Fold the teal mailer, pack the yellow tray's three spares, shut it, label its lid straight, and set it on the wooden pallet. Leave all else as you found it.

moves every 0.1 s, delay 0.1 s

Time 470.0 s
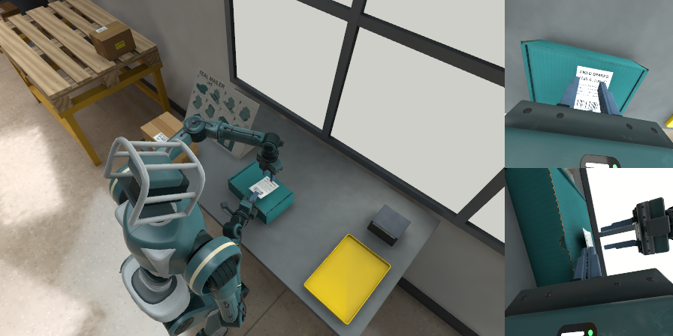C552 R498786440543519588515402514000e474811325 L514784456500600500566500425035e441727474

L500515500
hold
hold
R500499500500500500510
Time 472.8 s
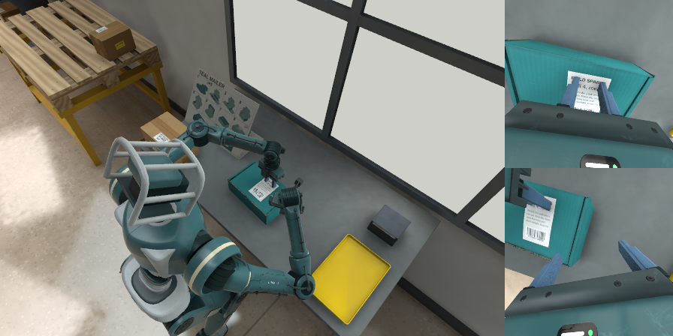C552 R525780420494593535588522457110e536772340 L514789456500600500567500425035e441728474

R494504516501524522500e502497498
R496503511501510509500
R498502506
hold
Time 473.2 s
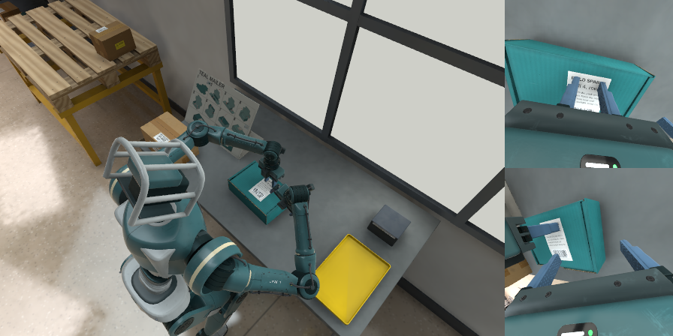C552 R522781426481590540564542436110e536771340 L514789456500600500567500425035e441728474

L497500498
L493495494
L486494489
L481496485
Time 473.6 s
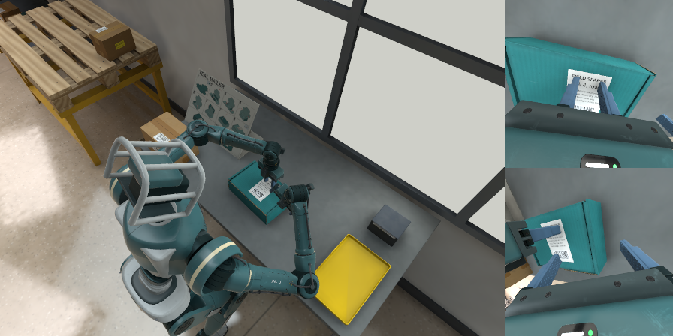C552 R523781426481590540564542436110e536771340 L512788454500600500567500425035e439727476

L484504486e493495506
R500500500 L490509491e497499503
L495508496500500501500
L497504498
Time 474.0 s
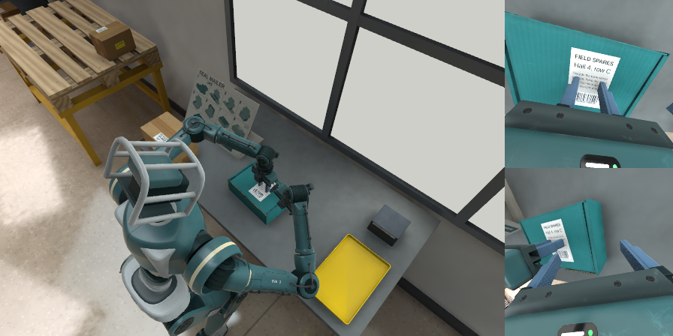C552 R522781426481590540565542436110e536771340 L507789449501600500567500425035e437727478

L495500496
L492495493
L487493489
L483496485
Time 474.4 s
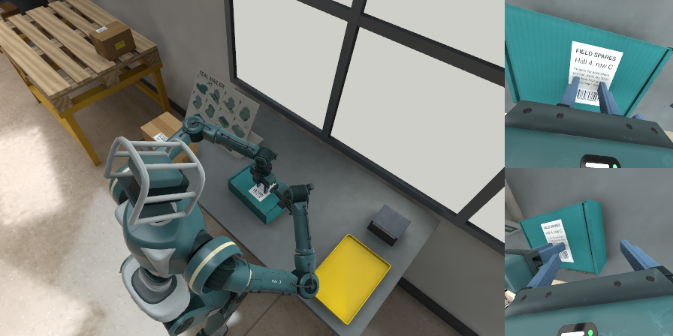C552 R522781426481590540565542436110e536771340 L504788447500600500567500425035e435726479

L485504487
L491510492
L495509497
L498504499
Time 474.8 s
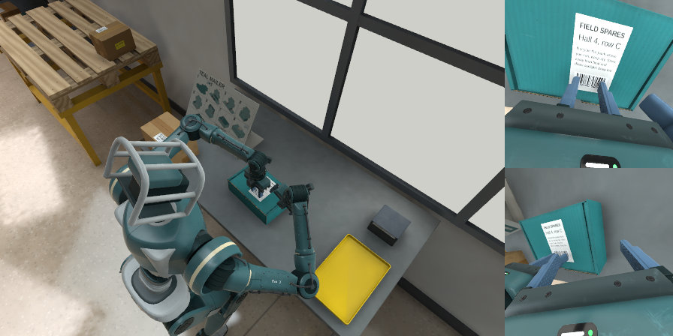C552 R522781426481590540565542436110e536771340 L499789442500600500567500425035e434726480

hold
L499504499
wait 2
L496489506498500498509
L492477514496501495531
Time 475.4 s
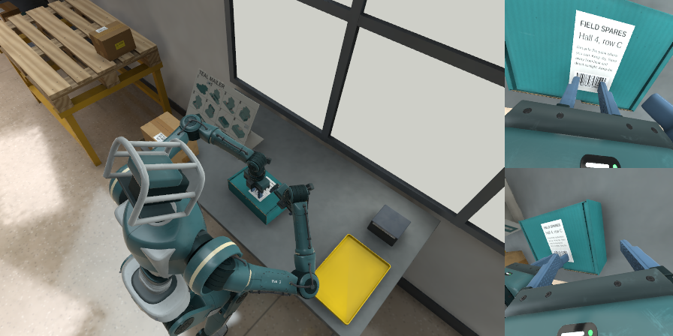C552 R522781426481590540565542436110e536771340 L499789442501600500567500425035e432726481

L489477526494501490500
R499501501 L485488533492501487539e448504528
R494509508 L483495537490501485500e443511526
R488518514 L484496536490501485540e442515521
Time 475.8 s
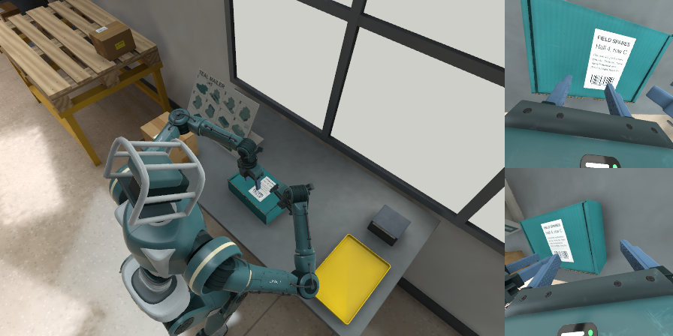C552 R522782426481590540565542436110e536772341 L493782454517598490564482425071e412727492

R486521516 L485501535491501485533e444517515
R488519513 L487508532492501487526
R493511508 L492519519495501492500
L498525507498500496500
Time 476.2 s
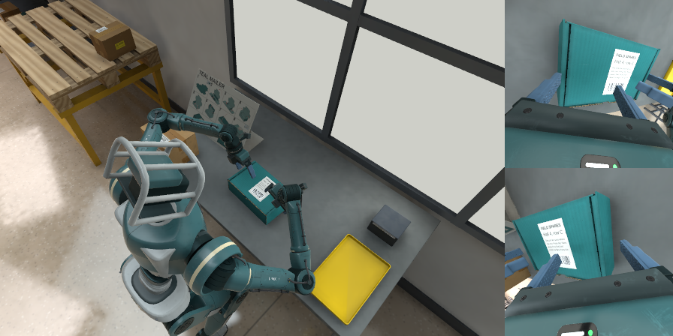C552 R517790432481590540565542436110e534776345 L487783469536591478557460428107e393734496

R500500500 L501519500
hold
L500500500500500500500
hold
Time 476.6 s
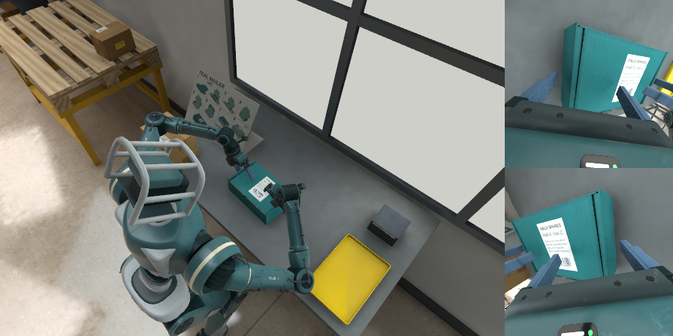C552 R516790433481590540565542436110e533776345 L487790469537590477556458428110e392737496

L501500499
R498500503 L503500497
R495500506 L505500494
R493500507 L506500492
R493500507 L507500492
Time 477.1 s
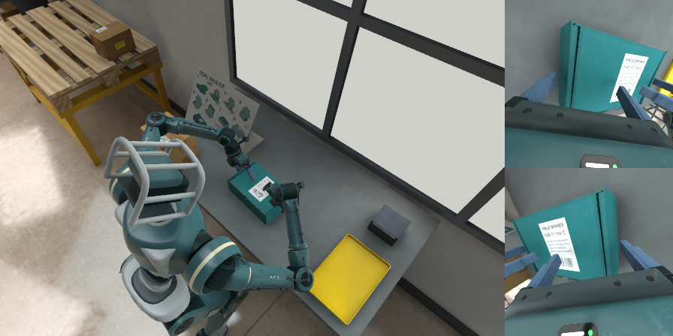C552 R515790435481590540565542436110e533776347 L489790467537590477556458429110e395737496

R494500507 L506500493
R495500506 L505500495
L504499495
hold
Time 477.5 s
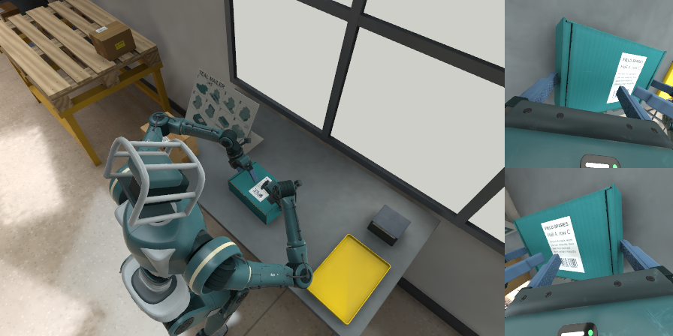C552 R514790436483591539565540435110e533776349 L490790466536591478557460428110e397737496

hold
hold
R494499505 L504499494
R493496506 L505496493
R493481506 L505480493
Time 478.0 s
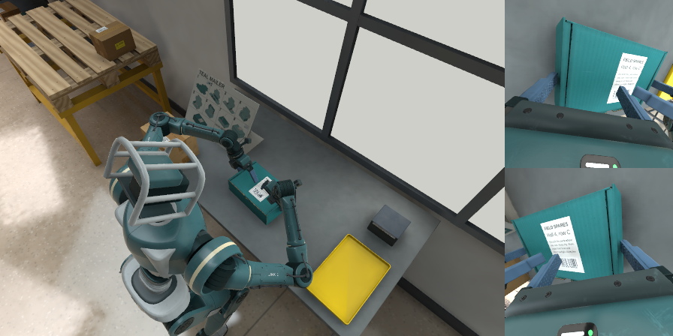C552 R514790436483591538565539435110e533775350 L490790466536591479557461428110e398737496

R493463506e502496507 L505462493e502484500
R493450506e510475516 L505450492e502478499
R493445506e518458513 L505446492e503478498
R493443506e518453510 L505443492e504479497
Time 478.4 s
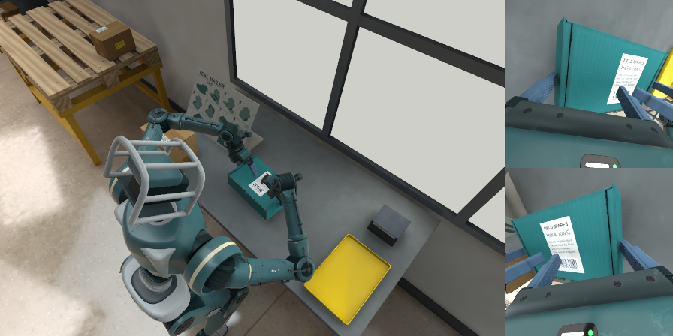C552 R514775436484591537565538434110e538764356 L490774466535591480558462428110e398728495

R493442505e513454508 L505442492e504478496
R493445505e510455506 L505445492
R493449505e506459506 L505449492
R493456505e504464502 L505456492
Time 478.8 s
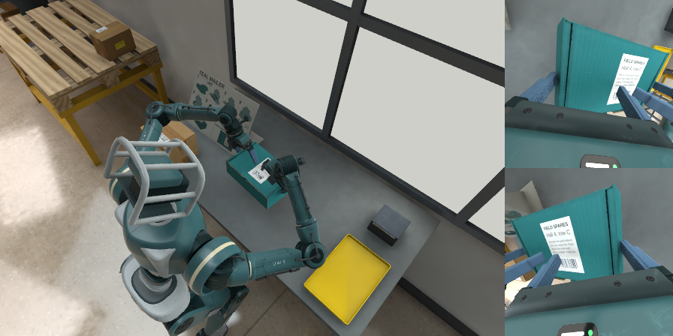C552 R514752436484592537565538434110e542744359 L490752466535591480558462428110e400718493

R493465505e502471501 L505464492
R493479506 L505478492
hold
R493498506
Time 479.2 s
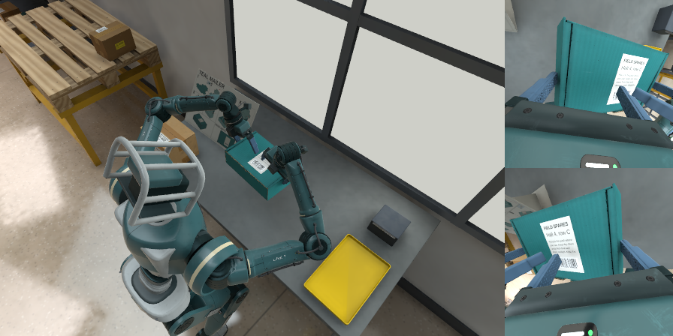C552 R514740436484592537565538434110e543735359 L490740466535591480558462428110e401714492

hold
B499500500
B491500500
B476500500
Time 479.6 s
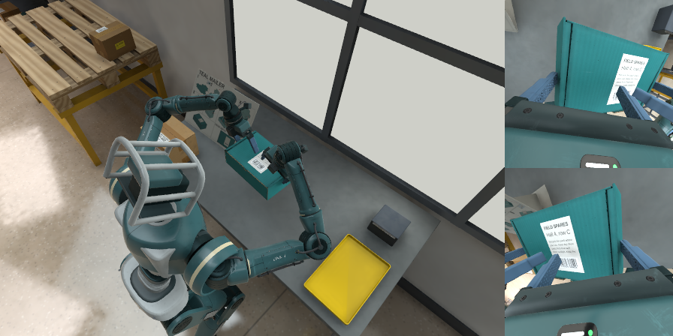C552 R513740436484592537565538434110e542735358 L490740465535591479558461428110e400714491

B460500500
B451500500
B452500500
B460500500
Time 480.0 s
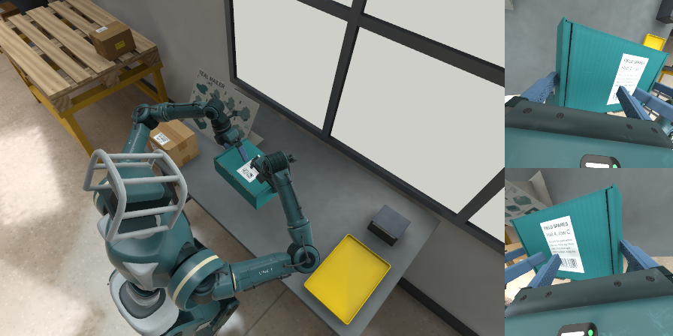C552 R499740422484592537565538434110e529735345 L476740451535591480558461428110e387714478

B475500500
hold
B501501500
B503502500
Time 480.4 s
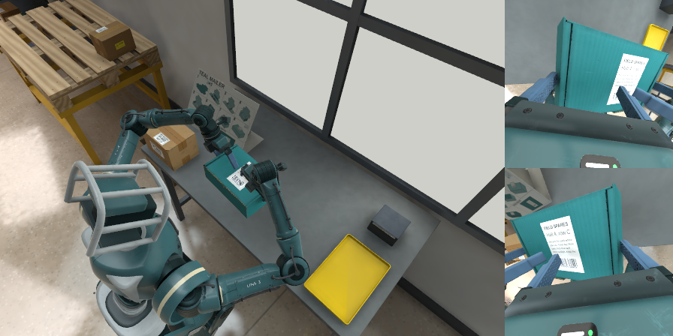C552 R495740418484592537565538434110e524735340 L472740447535591480558462428110e383714474

B501504500
B499505500
B498506500
B498507500
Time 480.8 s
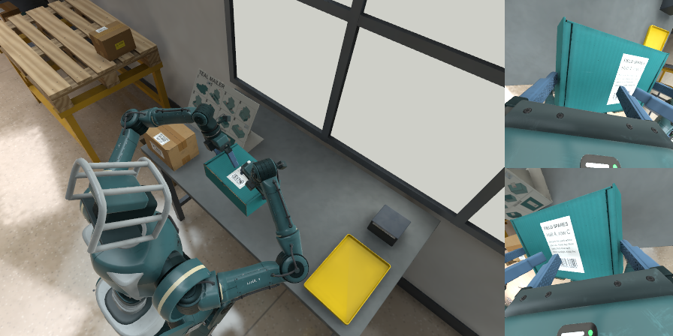C552 R494740419484592537565538434110e523735342 L470740449535591479558461428110e381714475

B498509500
B498511500
B498512500
B499513500
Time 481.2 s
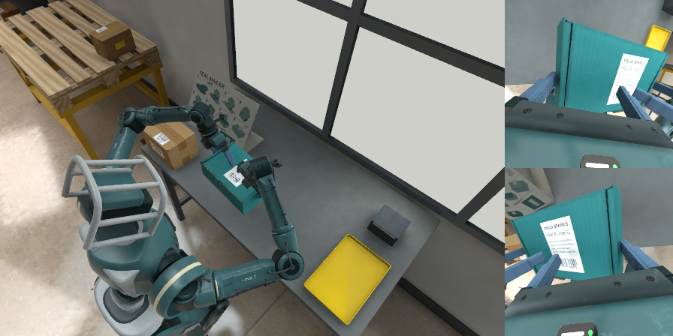C552 R490740422484592537565538434110e519735344 L467740451535591479558461428110e378714478

B499514500
B498515500
B497516500
B497517500
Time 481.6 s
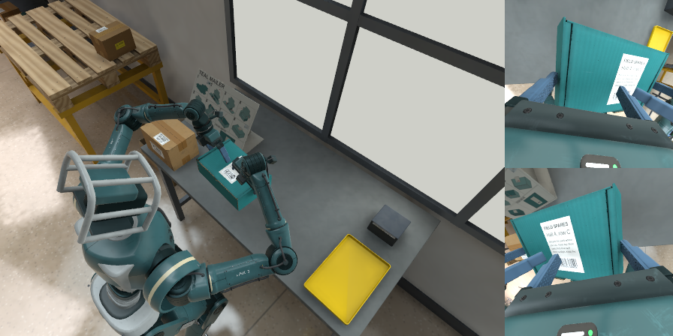C552 R485740426484592537565538434110e514735348 L462740455535591479558461428110e373714482

B497519500
B498520501
B497521501
B497522500
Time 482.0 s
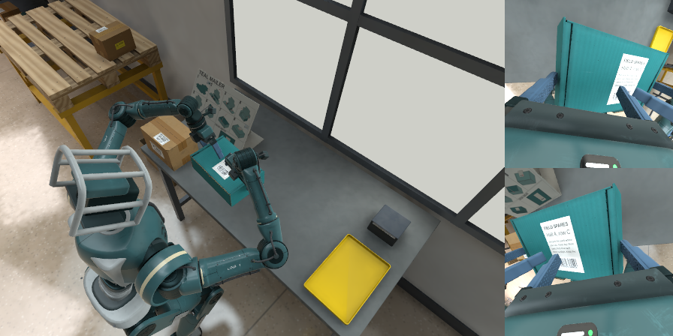C552 R478740431484592537565538434110e507735354 L455740460535591480558461428110e365714487

B497524500
B497525500
B496526500
B496527500
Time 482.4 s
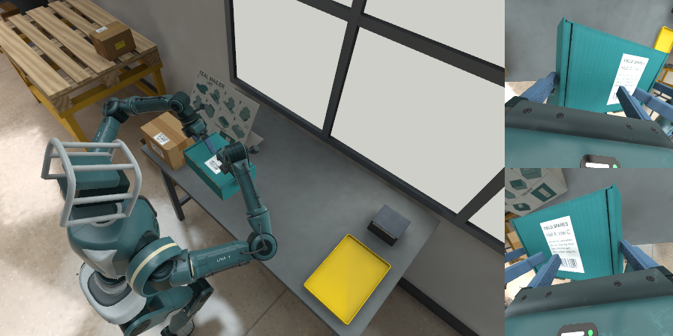C552 R470740437484592537565538434110e499735360 L446740467535591479558461428110e357714493

B496527501
B496528501
B496530500
B496531500
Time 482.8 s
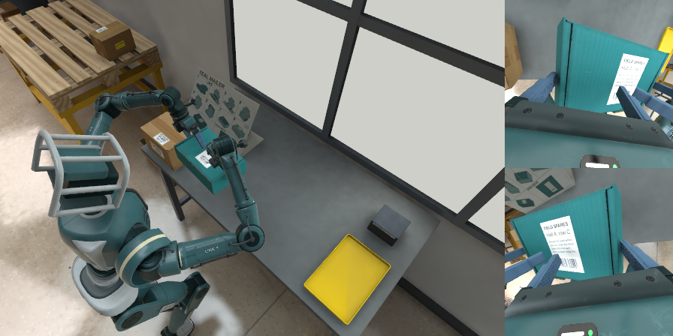C552 R460740445484592537565538434110e489735368 L436740474535591480558462428110e347714500

B496531501
B496532501
B495533500
B495534500
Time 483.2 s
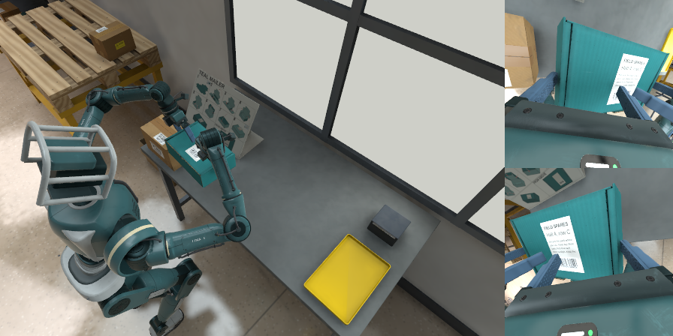C552 R448740453484592537565538434110e478735376 L425740482535591480558461428110e336714509

B495535500
B495536501
B495536501
B495537501
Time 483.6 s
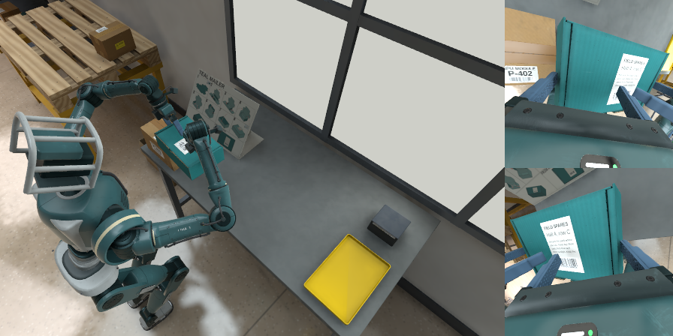C552 R436740463484592537565538434110e465735386 L412740492535591480558461429110e323714518

B495538500
B495538500
B495538500
B495539501
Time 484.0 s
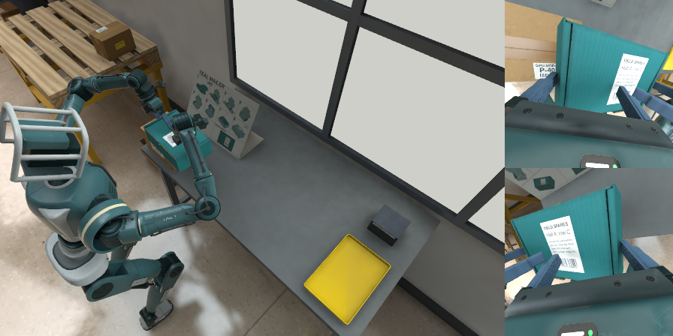C552 R423740472484592537565538434110e452735395 L399740502535591480559461429110e310714528

B495540501
B494540501
B494540500
B494541500
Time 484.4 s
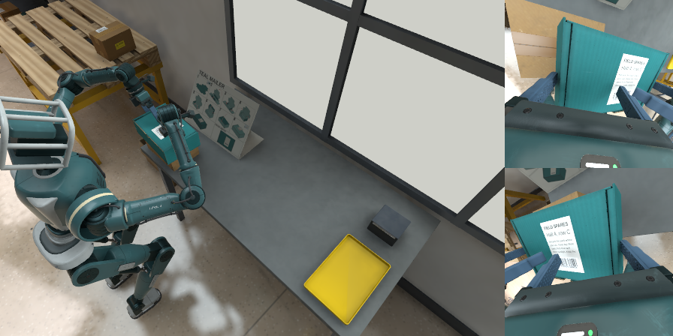C552 R408740483484592537566538435110e438735406 L385740512535591480559461429110e295714538

B495541500
B495542501
B494542501
B494542501
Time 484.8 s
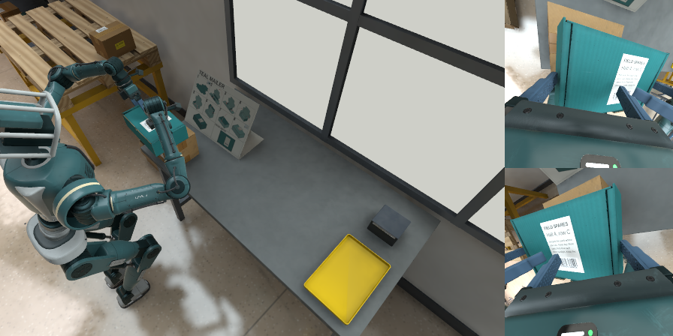C552 R394740494484592537566538435110e424735417 L370740523535591480559461429110e281714549

B494542500
B494542500
B494542500
B494542501
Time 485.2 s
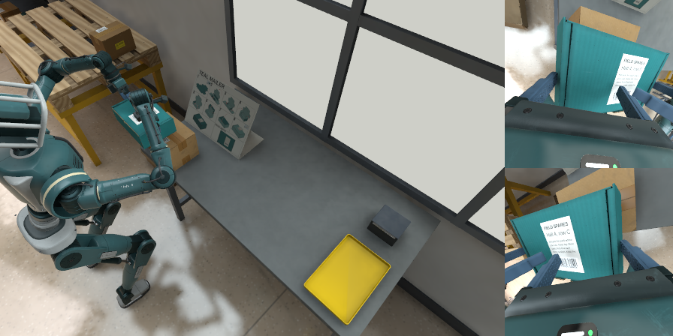C552 R379740505484592537566538435110e409735428 L355740534535591480559461429110e266714559

B494542501
B494542501
B495542500
B495542500
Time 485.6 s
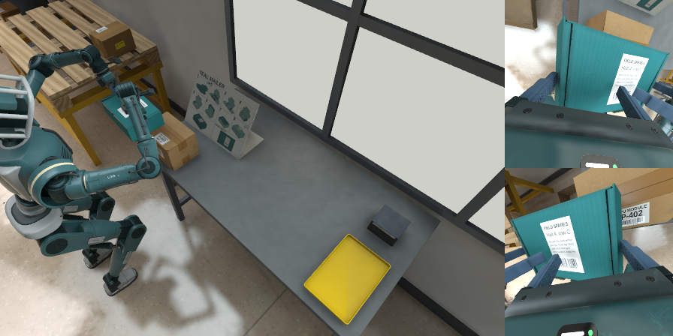C552 R364740516484592537566538435110e394735439 L340740545536591480559461429110e251714570

B494542501
B494541501
B494541501
B495541500
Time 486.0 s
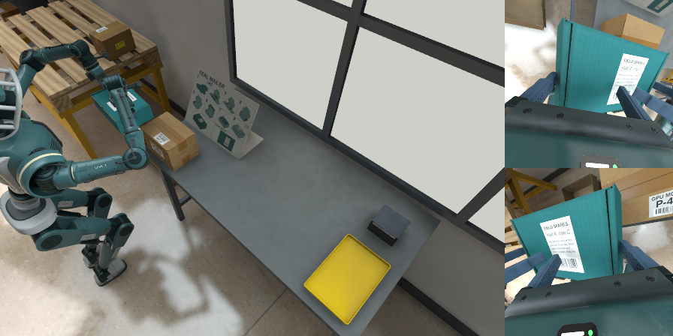C552 R349740526484592537566538435110e380735450 L326740555536591480559461429110e236714581

B495540500
B494540500
B494539501
B495539501
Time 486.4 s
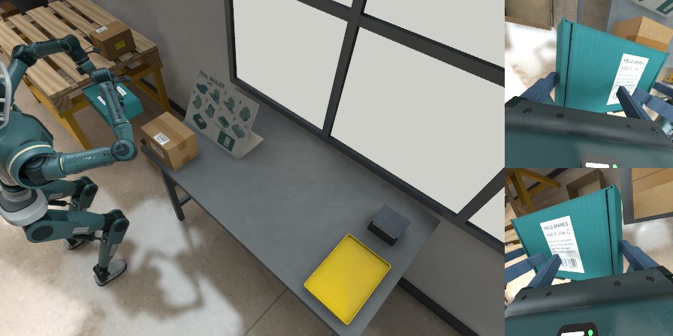C552 R335740537484592537566538435110e366735460 L311740566536591480559461429110e222714591

B495539501
B495539500
B495538500
B495537500
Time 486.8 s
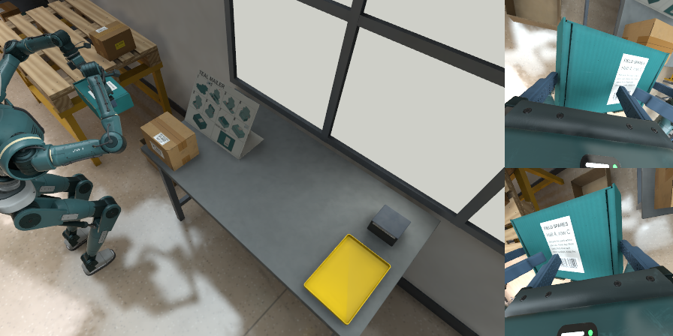C552 R322740547484592537566538435110e352735470 L298740576536591480559461429110e208714601

B495536501
B495535501
B495534501
B495534500
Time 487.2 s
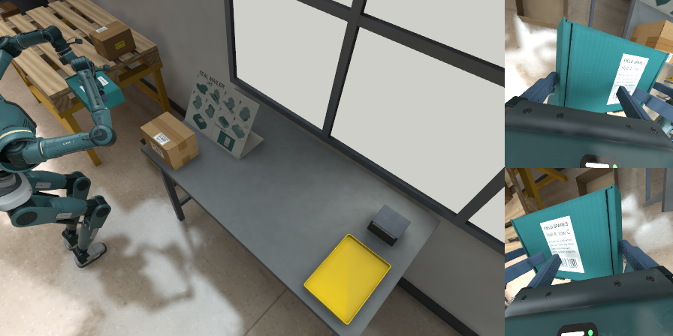C552 R309740556484592537566538435110e340735479 L285740585536591480559461429110e196714610

B495533500
B496533500
B496532501
B496531501
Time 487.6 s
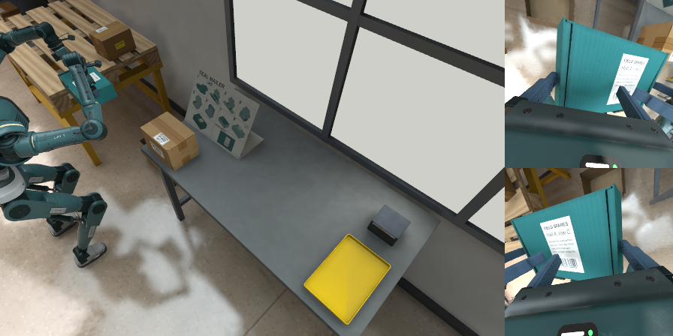C552 R298740564484592537566538435110e328735488 L274740593536591480560461429110e184714618

B496529500
L505498492 B496528500
B496528500
B496527501
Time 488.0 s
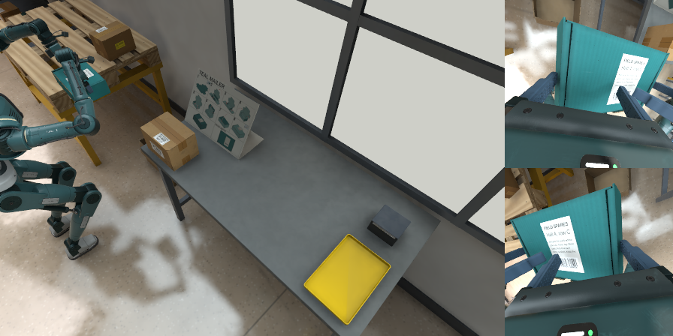C552 R287740572483592537566538435110e318735495 L263740601536591480560461430110e174714625

B496526500
B497524500
B497523500
B497522501
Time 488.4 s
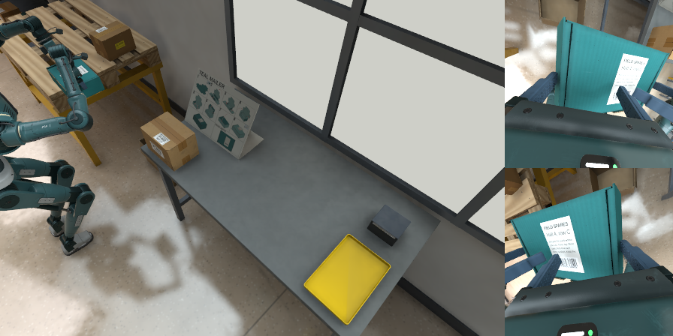C552 R279740578483592537566538436110e309735502 L255740607536591480560461430110e165714632

B497522501
B497521500
B497519500
B498517500
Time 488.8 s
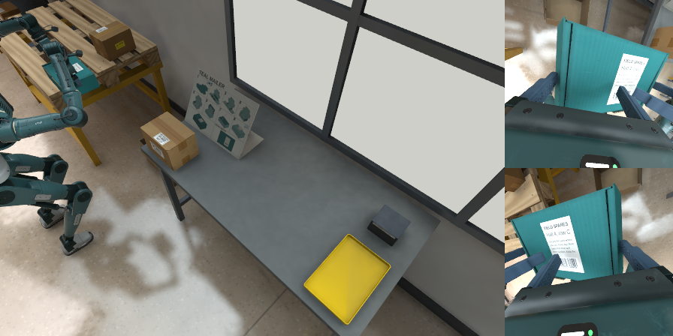C552 R271740583483592537567538436110e302735507 L247740612536591480560461430110e157714637

B498516500
B498515500
B498514500
B498513500
